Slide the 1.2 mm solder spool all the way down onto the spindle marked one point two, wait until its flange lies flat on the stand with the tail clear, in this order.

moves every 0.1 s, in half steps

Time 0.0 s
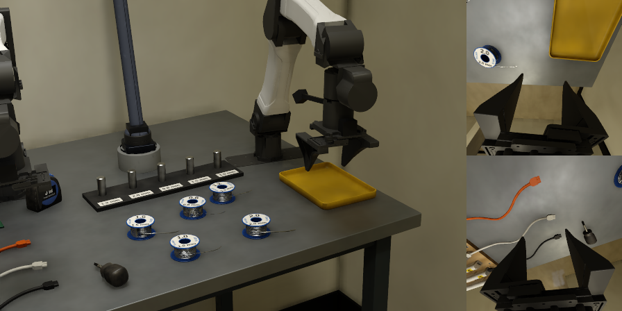C521 R400644554500600502595499531075 L539645600499600501595501532075

hold
L492500503498498499500
L477500510495498496500
L453500520490494492500
L430498530487492490500
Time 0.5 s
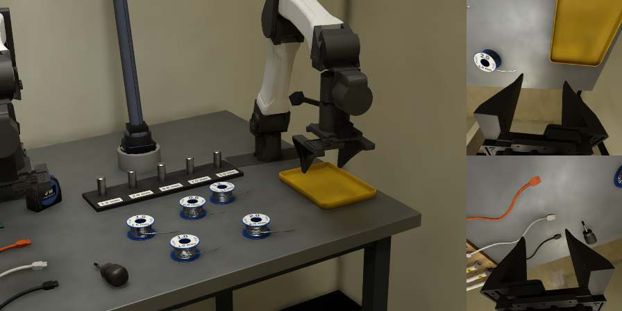C521 R400644554500600502595499531075 L536647603499600502595500532075

L407492534479490487500
L394494533475486488500
L385502536473482487500
L378508538473480487500
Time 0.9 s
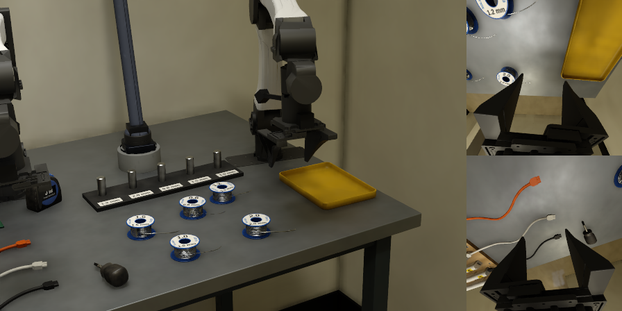C521 R400644554500600502595499531075 L520647611504600494595499533075

L375516539473476487500
L376520541473474487500
L382524542472472489500
L394526540474472490500
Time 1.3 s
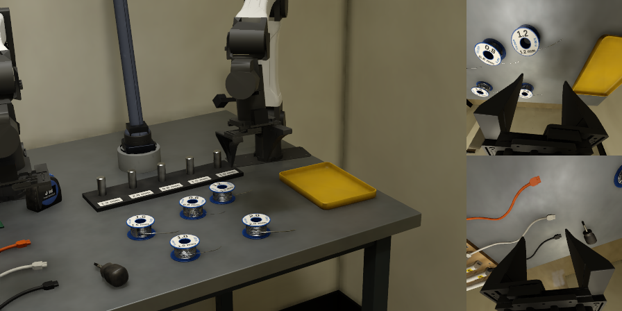C521 R400644554500600502595499531075 L500650619509598485593497536075

L411528529478472491500
L431528518479474494500
L452530507485476494500
L471534502489482496500
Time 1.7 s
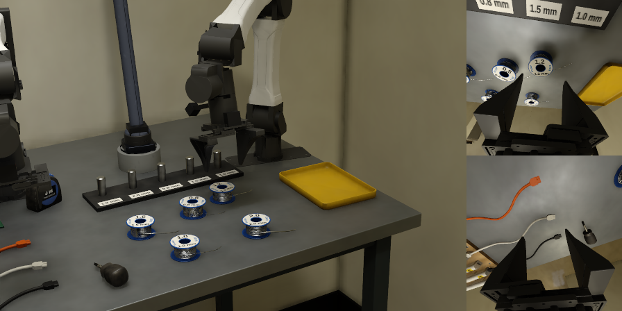C521 R400644554500600502595499531075 L489654624513597480591496542075

L486530497493486495500
L496528494
hold
hold
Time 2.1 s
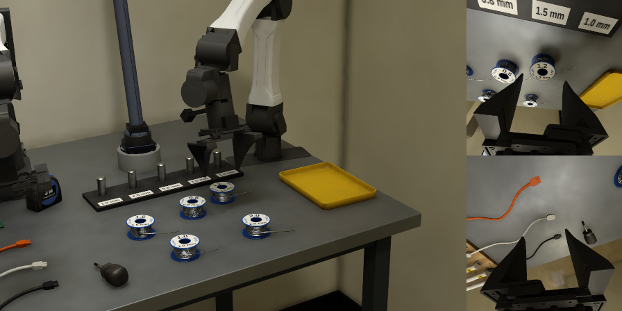C521 R400644554500600502595499531075 L488657624515597479589496546075

hold
hold
L500514500501498498500
L501528498502496501500
L501544498502494501500
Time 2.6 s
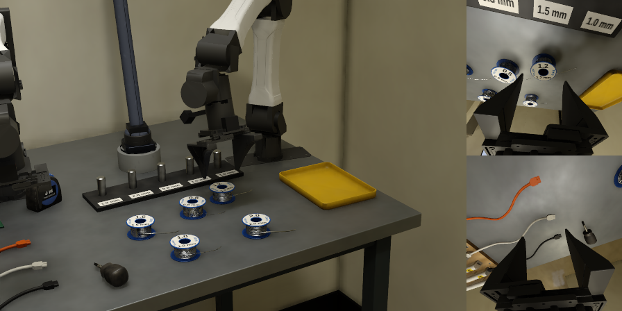C521 R400644554500600502595499531075 L488658624515597478589497546075

L503558499501494503500
L501562498501494503500
L498554495
L495544491
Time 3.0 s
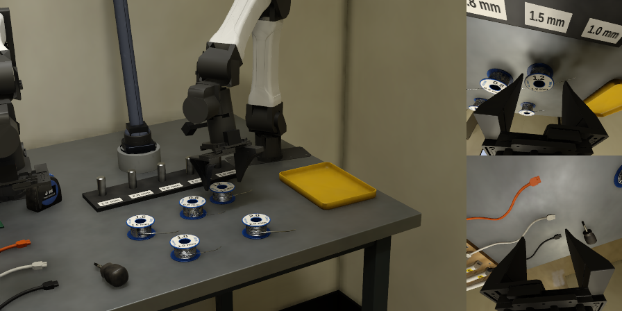C521 R400644554500600502595499531075 L489665625516597481588495547075

L494532489
L495524491
L496518494
hold
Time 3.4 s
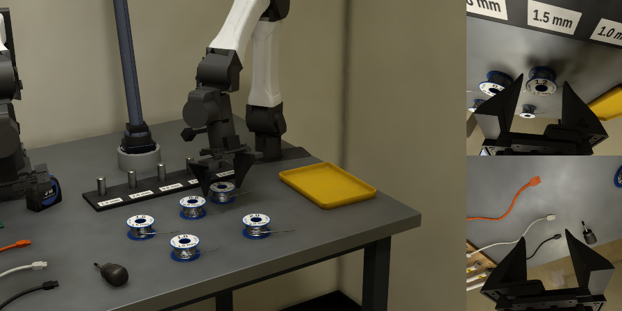C521 R400644554500600502595499531075 L488667624515597479588497547075

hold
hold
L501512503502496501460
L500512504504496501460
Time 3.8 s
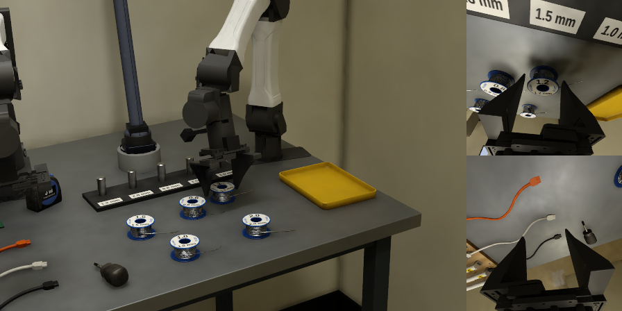C521 R400644554500600502595499531075 L488667623514596478588498548057

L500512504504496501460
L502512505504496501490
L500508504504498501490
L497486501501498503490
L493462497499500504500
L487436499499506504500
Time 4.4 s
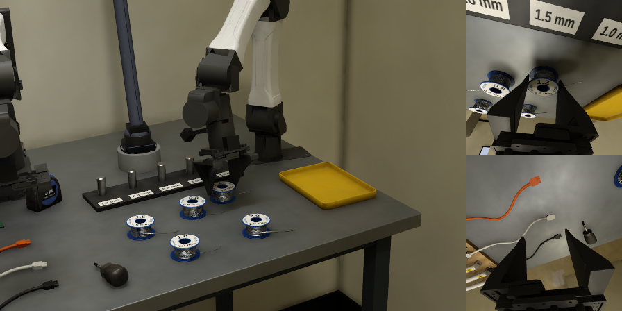C521 R400644554500600502595499531075 L488667623514597478588498548054

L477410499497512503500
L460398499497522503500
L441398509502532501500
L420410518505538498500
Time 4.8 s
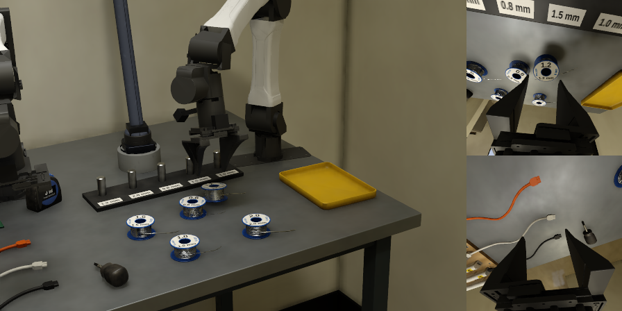C521 R400644554500600502595499531075 L481653621510596474592501539055

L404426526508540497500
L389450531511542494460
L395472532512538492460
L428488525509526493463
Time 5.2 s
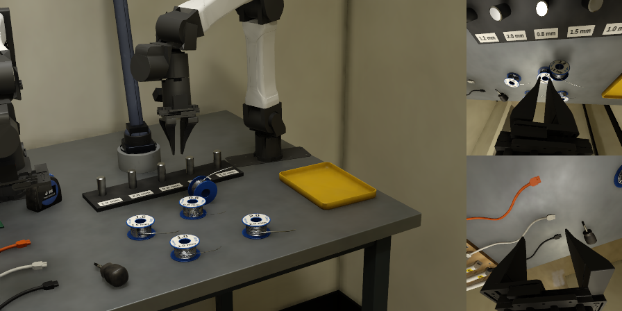C521 R400644554500600502595499531075 L464644623505596473598501519003

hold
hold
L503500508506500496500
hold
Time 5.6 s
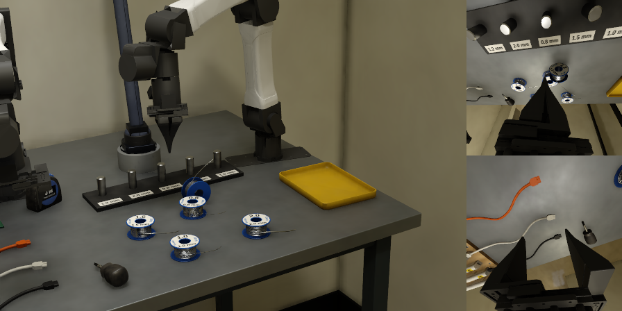C521 R400644554500600502595499531075 L462644625505597475599498515000

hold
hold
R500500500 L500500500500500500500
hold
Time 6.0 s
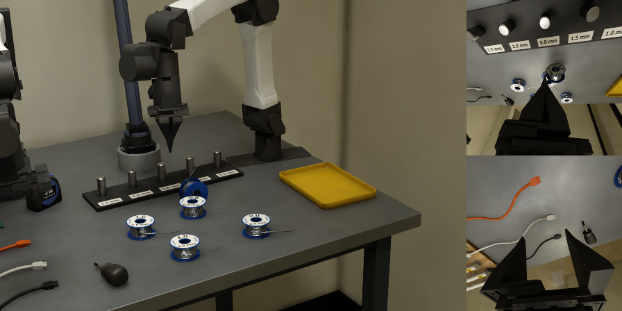C521 R400644554500600502595499531075 L462644625506597475599498515000

hold
hold
L514506493496490500540
L527514485490480498540
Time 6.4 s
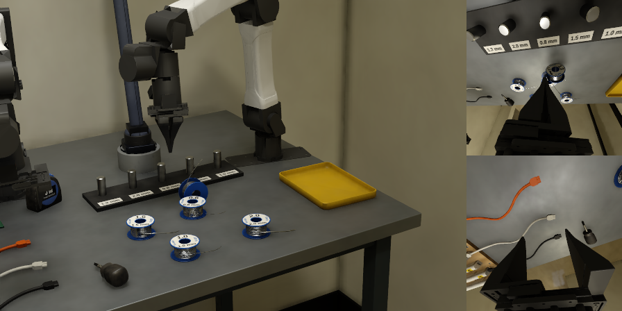C521 R400644554500600502595499531075 L463645625506597475599498516011

L543528478486470499540
L554538472482460497540
L553548465477452497535
L543560461475450497500
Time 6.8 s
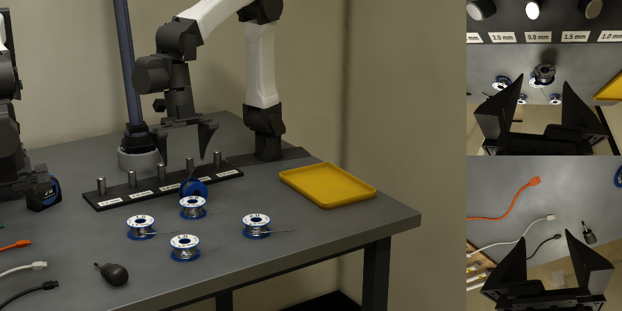C521 R400644554500600502595499531075 L470651624514595473595495531075

L532572463478458496500
L522580466484468498500
L514574469487480499500
L507570472492490499500
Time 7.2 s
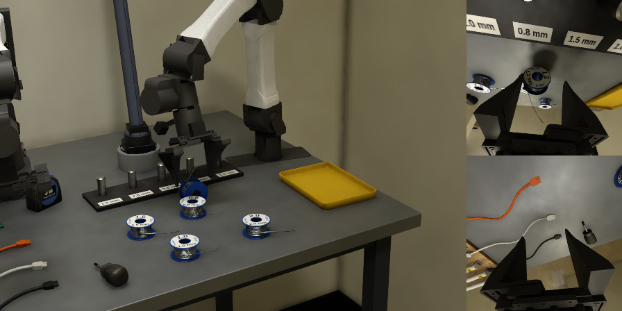C521 R400644554500600502595499531075 L474660622520594471590495544075

L503558477
L501546481
L505536487
L506526491
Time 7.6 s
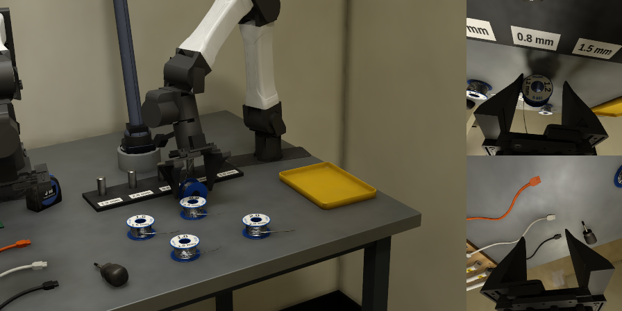C521 R400644554500600502595499531075 L473667620519593469589497545075

L505518493
hold
hold
hold
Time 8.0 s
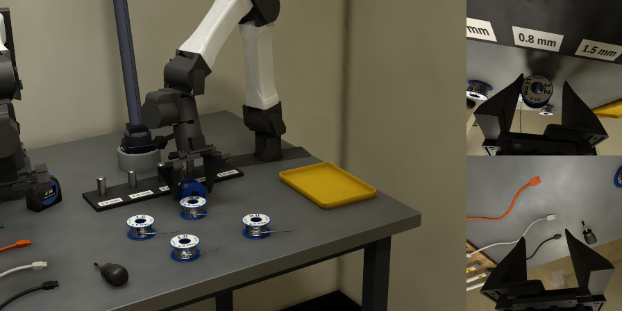C521 R400644554500600502595499531075 L473668619519593468589497545075

L509512499501498498460
L509512499501498498460
L509512499501498496460
L511512500501498496490
L510508502501498496490
L505490504502498501490
L503470510504498506500
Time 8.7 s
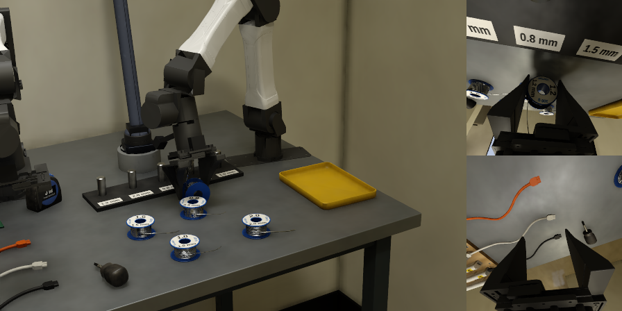C521 R400644554500600502595499531075 L473668619518593468589498545053

L507466516515498512500
L512466520528498517500
L515466517538496524500
L518466516542496530500
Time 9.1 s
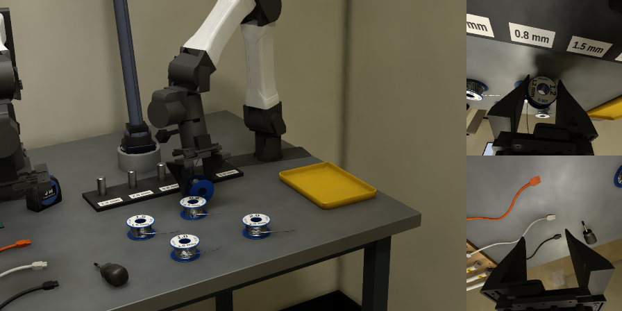C521 R400644554500600502595499531075 L475666621515596477588497547053

L518470520547498534500
L519476527552498536500
L519482529555500535500
L517484528556500537500
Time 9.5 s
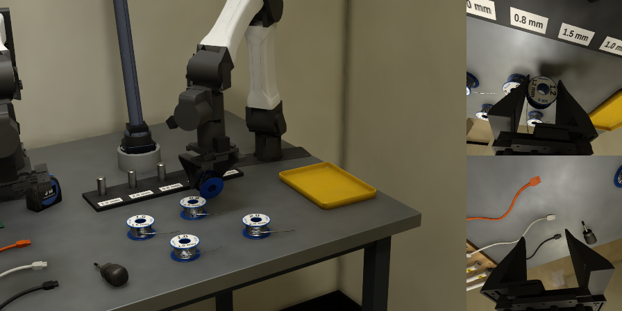C521 R400644554500600502595499531075 L480662622502600497586500552053

L518484526555500539500
L518482524553500540500
L519482523553500540500
L517482522553500540500
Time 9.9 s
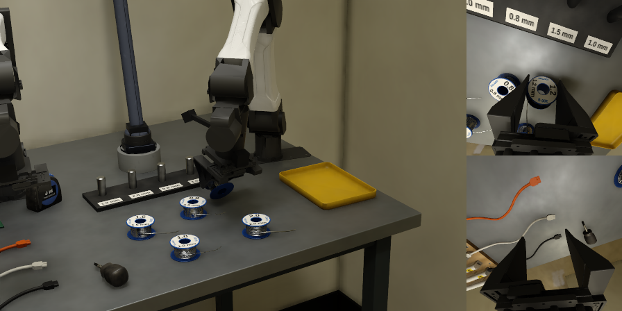C521 R400644554500600502595499531075 L484662623489598518584499554053

L517486522553500540500
L517488522550498541500
L515490521547498538500
L512492520541498533500
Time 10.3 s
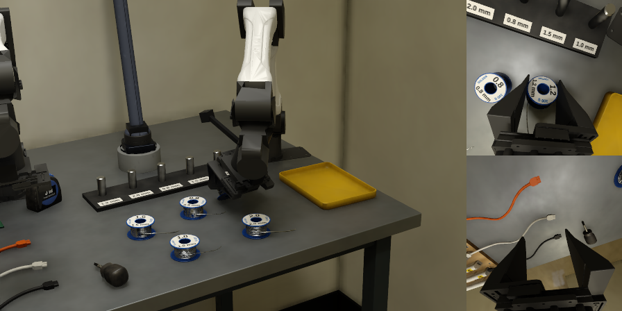C521 R400644554500600502595499531075 L487662624473588539582500557053

L507502516529500524500
L504510512
L503514510509504510500
hold
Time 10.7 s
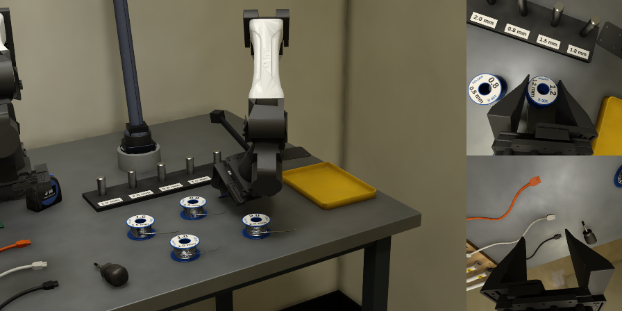C521 R400644554500600502595499531075 L488662626463578550581502558053

hold
L504514501501502503522
L504514501502502501500
hold
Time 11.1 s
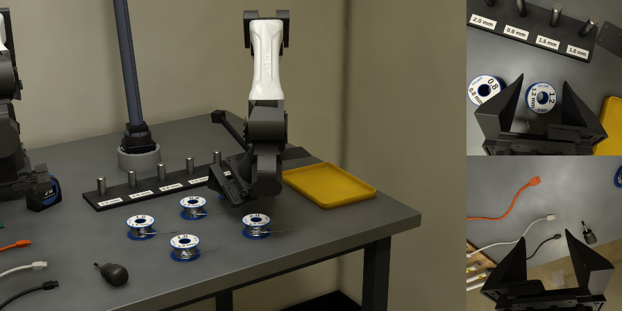C521 R400644554500600502595499531075 L488662626462578551582502557075

hold
L504512500498502499500
L504506500487508495500
L504498495474516490500
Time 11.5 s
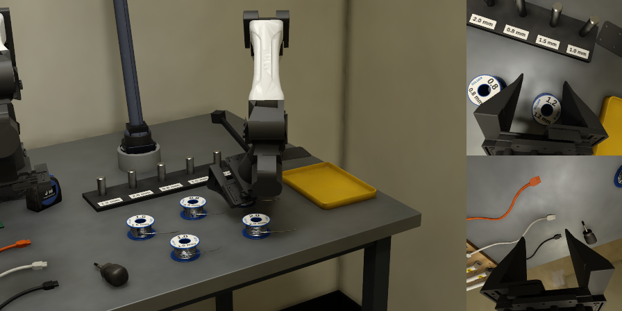C521 R400644554500600502595499531075 L488662626462578550582503557075

L507496492461524485500
L510492485450530480500
L513496479444532478500
L518506477444532478500
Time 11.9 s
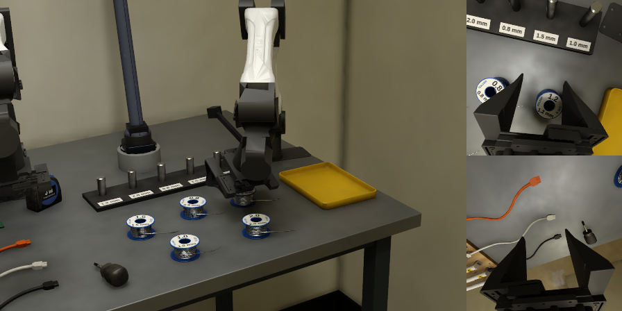C521 R400644554500600502595499531075 L488661626471586542587506549075

L520516478445532476500
L520520478445534476500
L518520475444534478500
L517518472442534477500
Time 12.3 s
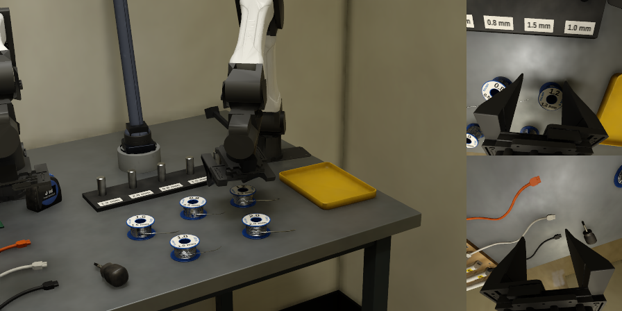C521 R400644554500600502595499531075 L490662625486597521594507533075

L516518470442532479500
L514516469442532477500
L514516469442532477500
L513516467442532477500
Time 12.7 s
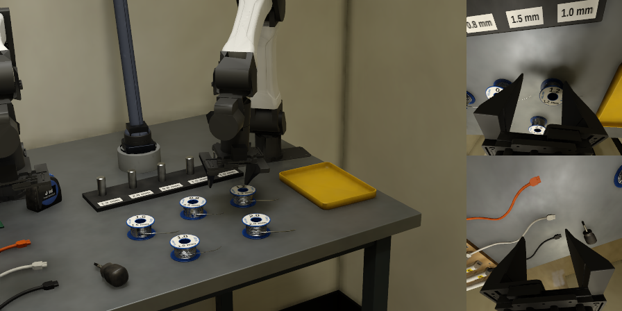C521 R400644554500600502595499531075 L491664624496600500598504518075

L514516465445528481500
L513514462453524483500
L508512462462516487500
L504510463
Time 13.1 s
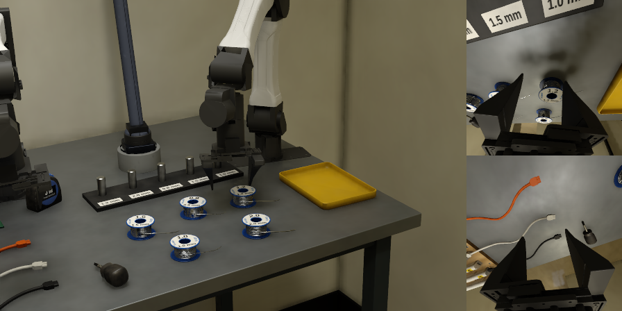C521 R400644554500600502595499531075 L493666624502598483600499507075

hold
L498506471
hold
hold
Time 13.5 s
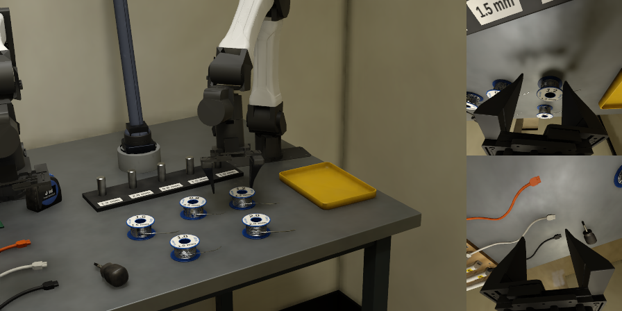C521 R400644554500600502595499531075 L493667621505597477600497506075

hold
hold
hold
hold
L498504495496504500500
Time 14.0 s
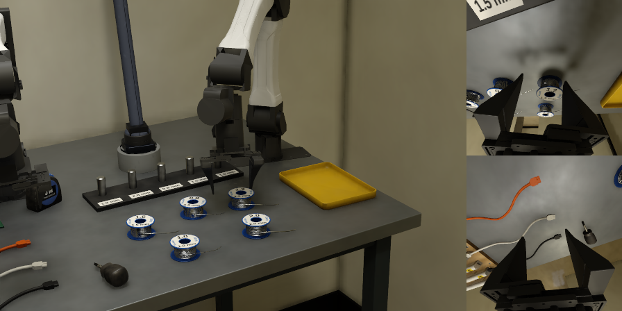C521 R400644554500600502595499531075 L493667620504597475600497506075

hold
L507502503499504502500
L520502510504502501500
L526498504
L528492489503502503500
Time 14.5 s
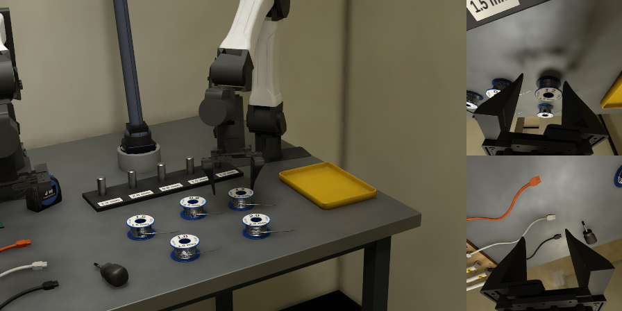C521 R400644554500600502595499531075 L495667620504597476600497505075

L522492472499502504500
L513492456493504506500
L505496450491506505500
L499504452
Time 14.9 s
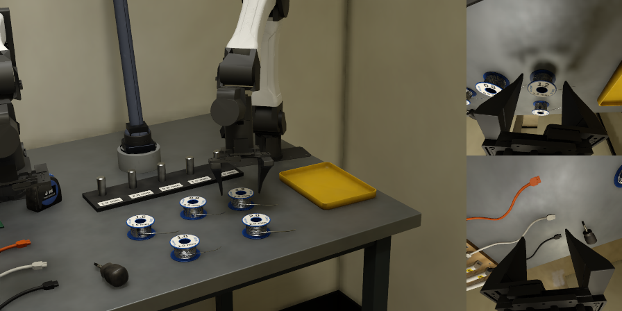C521 R400644554500600502595499531075 L498666618504597476600498506075

L498510467
L499514480499504502500
L498510488
L499508491
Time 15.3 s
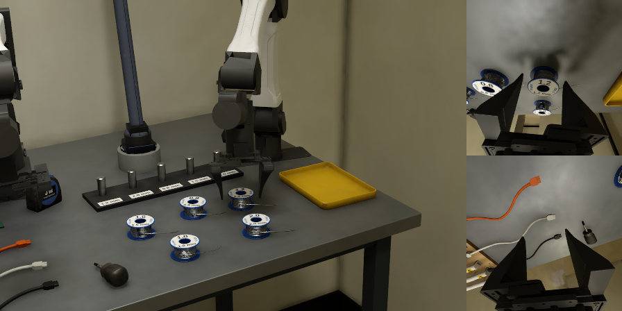C521 R400644554500600502595499531075 L498668615503597475600499505075

hold
hold
L498504493499502502460
L498504493499502502460
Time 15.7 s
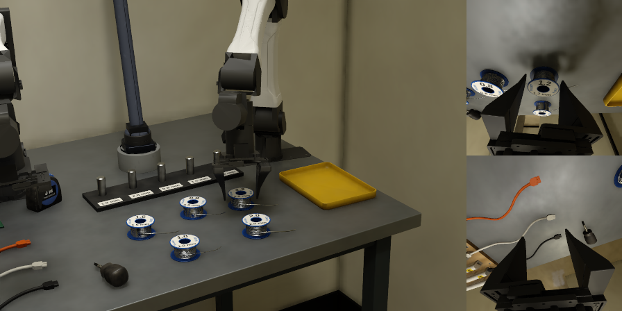C521 R400644554500600502595499531075 L498668615503597475600499505054

L500504494499502502460
L500504494499502502490
L498498493499502502490
L496478494497502503490
L493456495
L486428499495506502500
